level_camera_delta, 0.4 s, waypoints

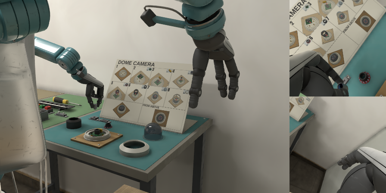R 130 118 508, 0 100 0, 71 0 70, 96, tips 15 -12 123, 21 106 124, 4 106 125. L -205 293 1094, 0 100 0, -71 0 -70, 3, tips 15 -33 124, 16 -59 126, 7 -44 65. Base. Camera 392, 0 23 97, 100 -1 0

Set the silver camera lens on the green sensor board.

R500500500 L521506408500447501497t502489497i502511496m500500498 B500500500
